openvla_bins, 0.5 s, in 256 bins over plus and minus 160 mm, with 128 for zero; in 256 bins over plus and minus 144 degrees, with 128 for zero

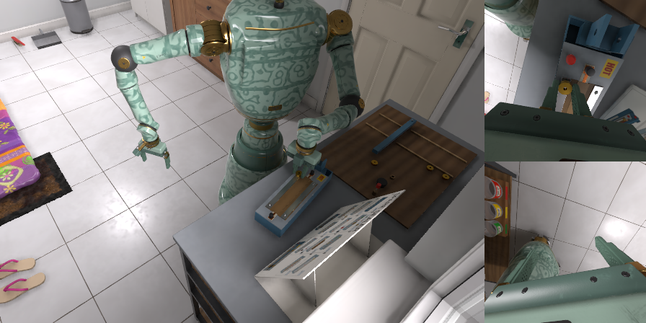R -390 3 1501, -3 68 73, -94 -27 21, 110. L 212 40 1226, -3 68 73, 78 47 -41, 25. Base. Camera 1798, 3 -68 -73

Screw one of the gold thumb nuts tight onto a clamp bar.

128 128 128 128 128 128 255 128 128 128 128 128 128 81 128 128 128
